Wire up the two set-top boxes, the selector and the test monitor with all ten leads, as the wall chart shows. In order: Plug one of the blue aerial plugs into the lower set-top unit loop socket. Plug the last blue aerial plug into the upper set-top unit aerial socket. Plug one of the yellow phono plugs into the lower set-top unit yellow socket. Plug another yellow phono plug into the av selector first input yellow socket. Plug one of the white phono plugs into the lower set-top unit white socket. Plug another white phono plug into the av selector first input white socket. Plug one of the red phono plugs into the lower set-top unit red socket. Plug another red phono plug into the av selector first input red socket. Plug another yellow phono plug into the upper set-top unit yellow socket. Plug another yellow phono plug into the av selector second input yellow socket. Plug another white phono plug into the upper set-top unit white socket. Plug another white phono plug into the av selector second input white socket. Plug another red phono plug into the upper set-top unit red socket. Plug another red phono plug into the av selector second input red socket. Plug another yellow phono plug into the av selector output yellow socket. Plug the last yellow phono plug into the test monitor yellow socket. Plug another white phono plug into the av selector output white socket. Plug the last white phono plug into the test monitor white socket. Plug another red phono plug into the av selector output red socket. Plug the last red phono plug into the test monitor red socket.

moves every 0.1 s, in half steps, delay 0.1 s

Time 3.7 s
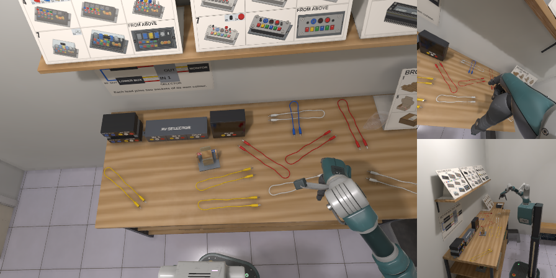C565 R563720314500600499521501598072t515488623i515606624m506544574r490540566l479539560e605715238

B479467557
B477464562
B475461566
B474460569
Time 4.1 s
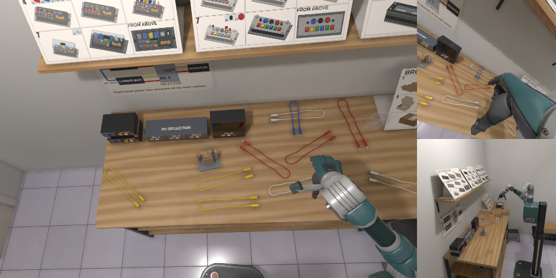C565 R557720316500600499504501600072t515488623i515606624m506544574r490540566l479539560e612715248

B473458572
B472456576
B471453579
B471452581
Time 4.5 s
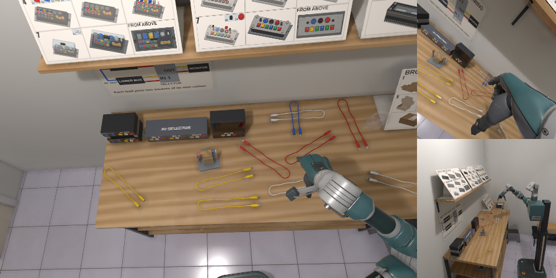C565 R550720316501600499481501598072t515488623i515606624m506544574r490540566l479539560e618715262

B470451583
B469450585
B468449587
B468449588
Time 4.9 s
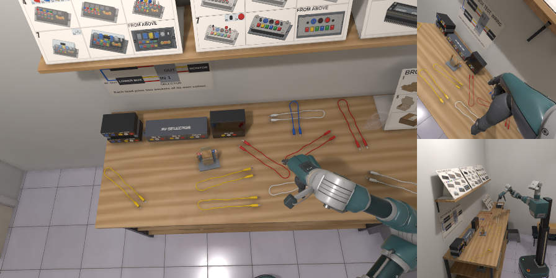C565 R542720314501600499458501591072t515488623i515606624m506544574r490540566l479539560e621715279

B469448588
B469448588
B468448588
B468448588
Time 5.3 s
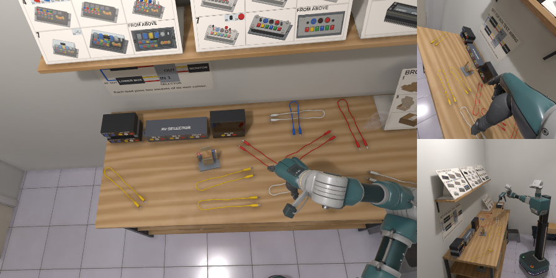C565 R534720311501600500436501577072t515488623i515606624m506543574r490540566l479539560e619715297

B468449587
B469450585
B470451584
B471452582
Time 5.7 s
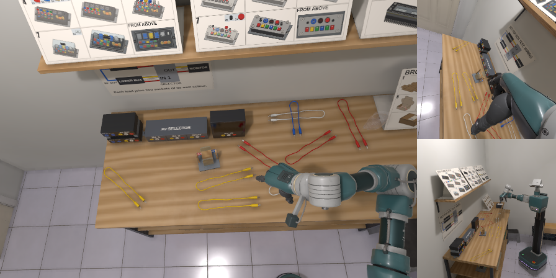C565 R527720305501600500418501558072t515488623i515606624m506544574r490540566l479539560e613715313

B471453580
B471455577
B472457574
B474459570
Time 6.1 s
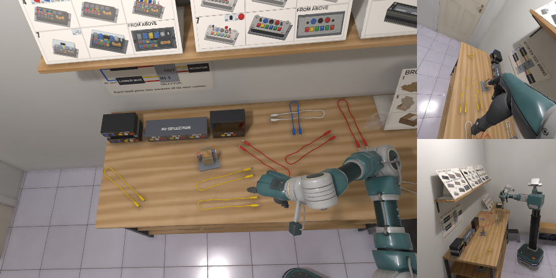C565 R523720299501600500407501538072t515488623i515606624m506543574r490540566l479539560e605715327

B475461567
B477463563
B478466559
B479469554
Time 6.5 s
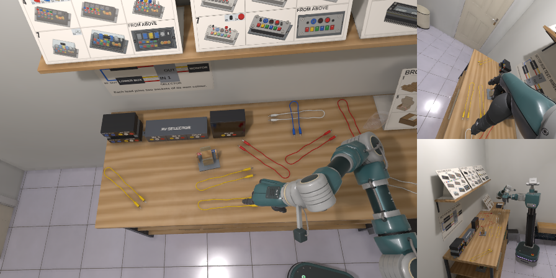C565 R520720293501600500402501520072t515488623i515606624m506544574r490540566l479539560e595715336

B481472550
B483474545
B485477540
B486480534
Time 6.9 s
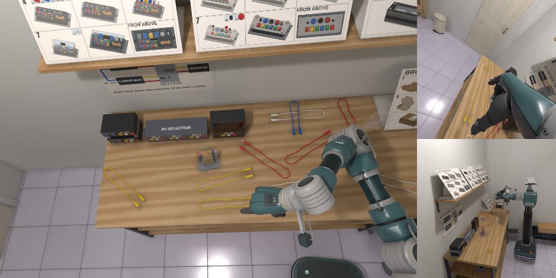C565 R519720288501600500400501506072t515488623i515606624m506544574r490540566l479539560e588715341

B488484529
B490487524
B493490518
B495493512
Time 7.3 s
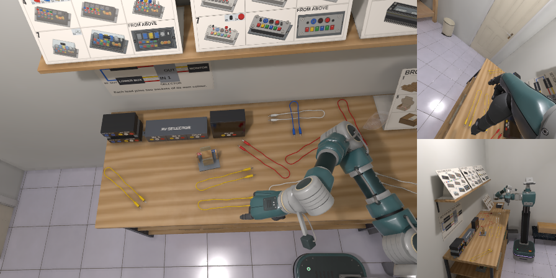C565 R519720286501600500400501499072t515488623i515606624m506543574r490540566l479539560e583715343

B498496506
hold
hold
R503498497
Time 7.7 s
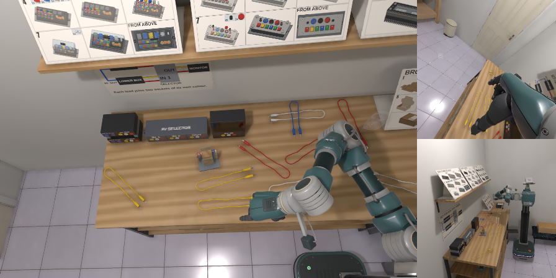C565 R519720285501600500400501498072t515488623i515606624m506544574r490540566l479539560e583715344

hold
hold
hold
hold
hold
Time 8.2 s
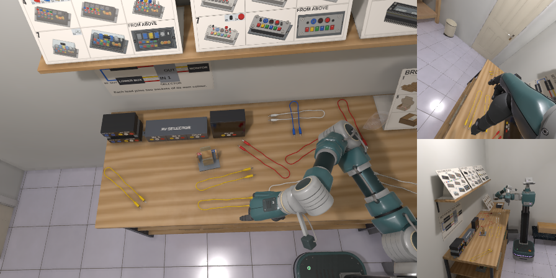C565 R519720285501600500400501498072t515488623i515606624m506544574r490540566l479539560e583715344

hold
R503500492497500500500
R505504488493500498500
R505506482489500497500
R504508478486500496500
R504510472483500496500
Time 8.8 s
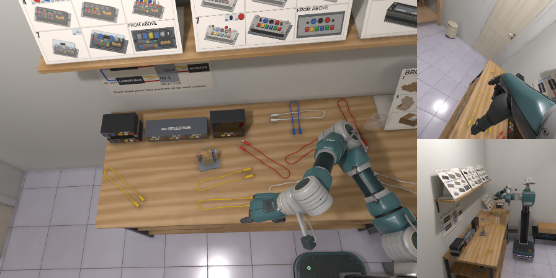C565 R519721283502600494400502498072t515488623i515606624m506544574r490540566l479539560e583716344

R509512468479500495500e501518501
R512512462474500491500e503522503
R512512457469500490500e501522501
R514510455468502488500e507520505
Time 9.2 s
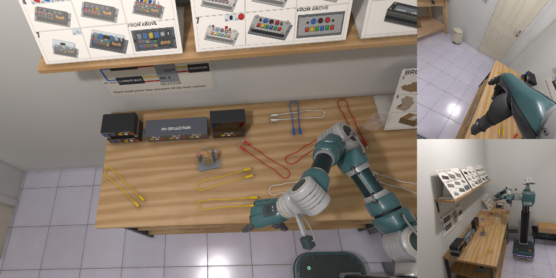C565 R521724275508597478400507497072t515488623i515606624m506544574r490540566l479539560e583719344

R515508451465504485500e507518505
R518506449460504482500e507522505
R523502447457506479500
R524498449455508476500
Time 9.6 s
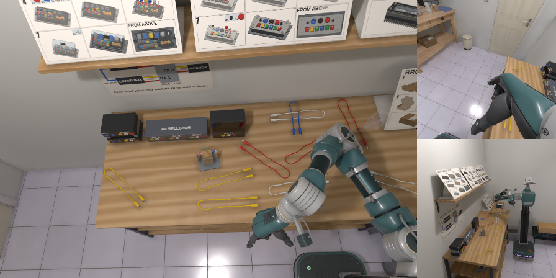C565 R524725264517586453402518496072t515488623i515606624m506543574r490540566l479539560e583723345

R524492449451508472500e510532502
R524488449449510468500e507536502
R524484452448512463500e510536502
R525476456446512460500e518532505
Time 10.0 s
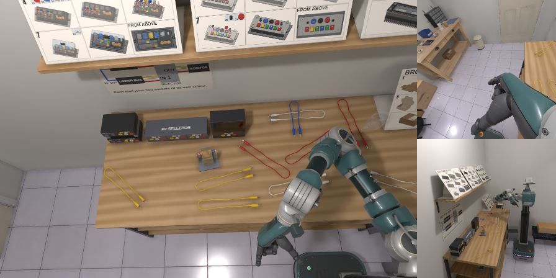C565 R530723253529559425407537494072t515488623i515606624m506543574r490540566l479539560e585730345

R523470463444512456500e522530507
R519464470443514452500e525526507
R514460477442516447500e527530506
R509458484442516442500e527530506
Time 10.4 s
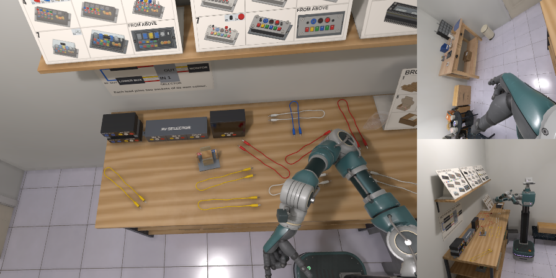C565 R534714245532513406423561482072t515488623i515606624m506543574r490540566l479539560e589736346

R502456493441516437500e529528506
R496456504441514434500e528526504
R488458514440514430500e531524505
R479462522440514427500e530524503
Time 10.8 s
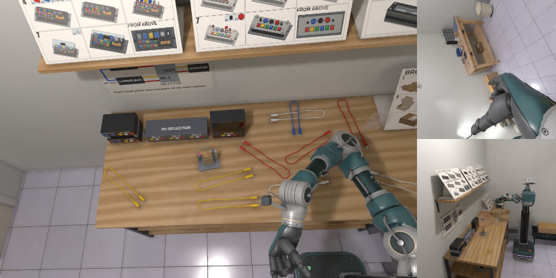C565 R533703245514461409454579459072t515488623i515606624m506543574r490540566l479539560e594741347

R473468530440514425500e537522505
R467476538441512422500e537518505
R462486545439510420500e535514503
R459498547439510420500e534516502
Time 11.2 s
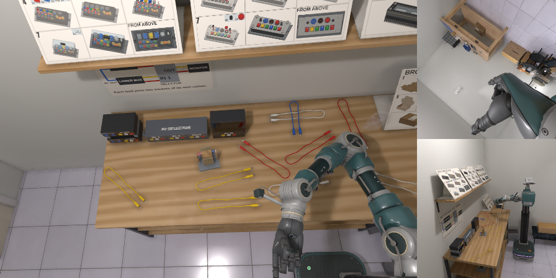C565 R525695253473430434493570429072t515488623i515606624m506543574r490540566l479539560e601744348

R458510552439510420500
R456522556438510419500
R457534557438510419500
R460542557436510420500
